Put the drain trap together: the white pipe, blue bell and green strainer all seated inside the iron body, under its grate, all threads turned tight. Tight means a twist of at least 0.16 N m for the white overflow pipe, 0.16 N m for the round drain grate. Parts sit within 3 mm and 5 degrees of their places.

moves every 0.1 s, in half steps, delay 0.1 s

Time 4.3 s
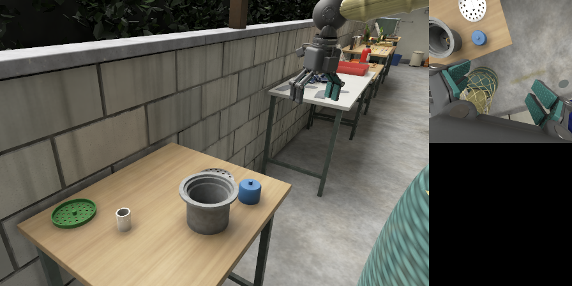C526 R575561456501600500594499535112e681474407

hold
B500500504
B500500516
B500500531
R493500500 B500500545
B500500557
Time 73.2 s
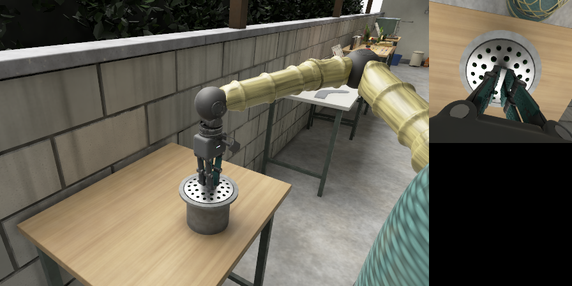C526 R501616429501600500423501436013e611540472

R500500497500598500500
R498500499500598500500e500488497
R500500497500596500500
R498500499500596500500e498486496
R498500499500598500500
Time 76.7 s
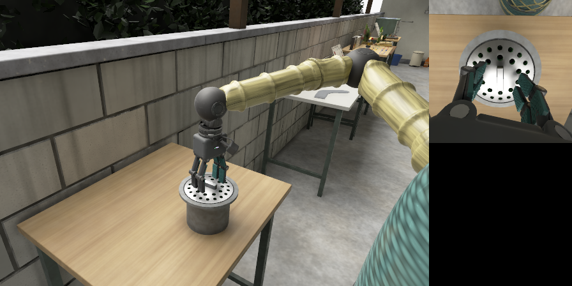C526 R501616428501600500430501428057e611540472

R498500499500472500460
R500500500500490500475
hold
hold
R498500499500542500500e502500501
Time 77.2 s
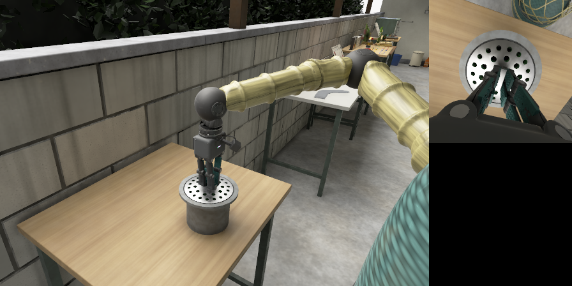C526 R501616429501600500446501416013e611541473

R498500499500582500500
R498500499500596500500e501490498
R500500497500596500500
R500500497500596500500e500488497
R500500497500596500500
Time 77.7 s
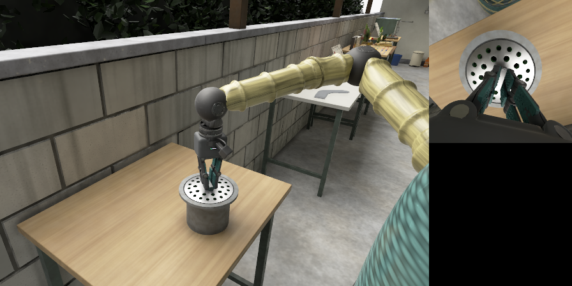C526 R501616429501600500403501477013e611538472

R498500499500598500500e498488496
R498500499500598500500
R498500499500596500500e498486496
R498500499500596500500
R498500499500596500500e498486496
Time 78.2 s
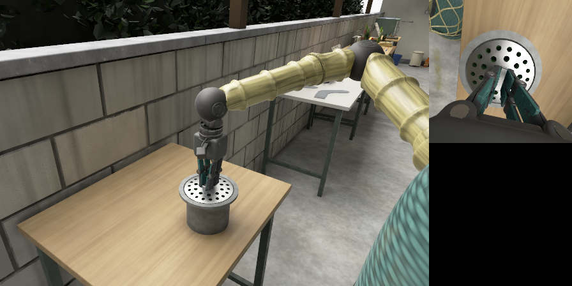C526 R501616429501600500422500563013e610534471

R498500499498596499500
R498500499498598499500e498488496
R498500499500598500500
R498500499500596500500e497482493
R498500499500592500500
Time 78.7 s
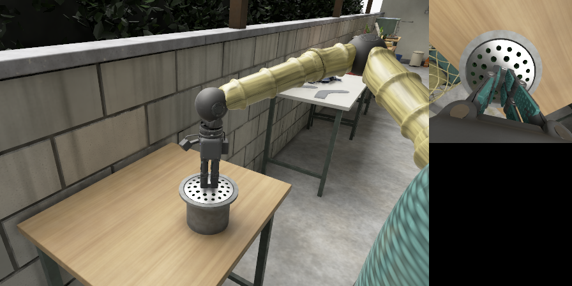C526 R501616429501600500503500600013e610530469

R498500499500572500500e498488496
R498500499500548500500
R498500499500532500500
R498500499500522500500
R498500499500512500500
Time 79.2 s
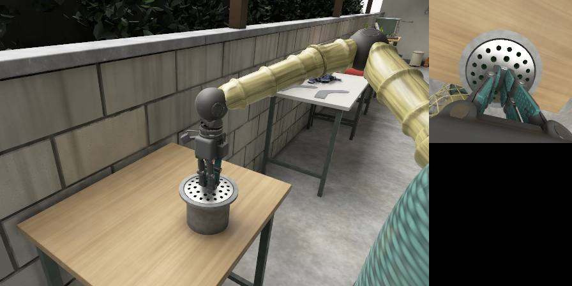C526 R501616429501600500552499585013e609526468

hold
hold
R498500499500502500523
hold
hold
hold
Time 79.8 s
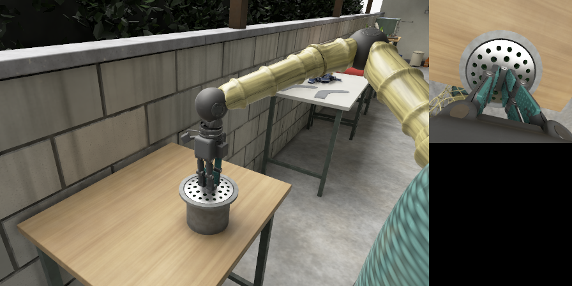C526 R501616428501600500554499584027e609526468

R500496500500502500540
R501476498500500500540e508496499
R502450497500500500540e511488495
R507428490500500500540e517472490
R510416485e519464487
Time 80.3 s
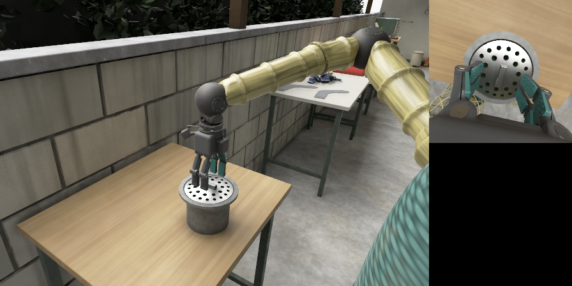C526 R501611428501600500555500584079e611524468

R515418476e521466488
R518424471e519468487
R521438471e518472488
R520448472e517478490
R517460476
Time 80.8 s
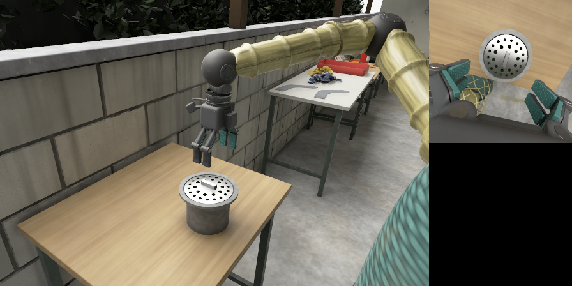C526 R506590422500600500555500584112e616515464

R513470482
R505482489
hold
hold
hold
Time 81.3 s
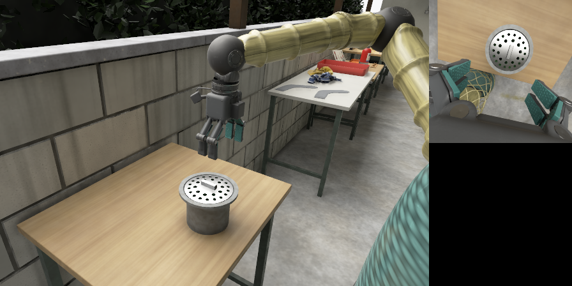C526 R508583418500600500555500584112e619512462

hold
hold
hold
hold
hold
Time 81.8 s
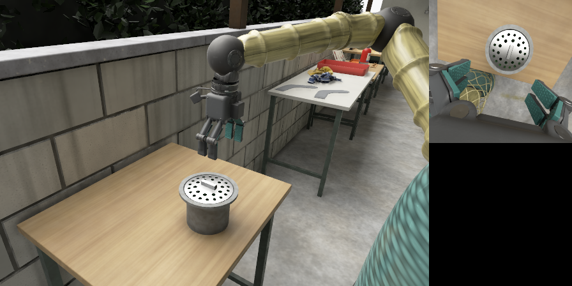C526 R508584418501600500555500584112e619512462

hold
hold
hold
hold
hold
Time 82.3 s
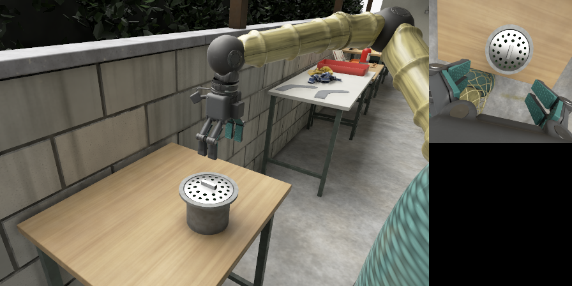C526 R508584418501600500555500584112e619512462

done
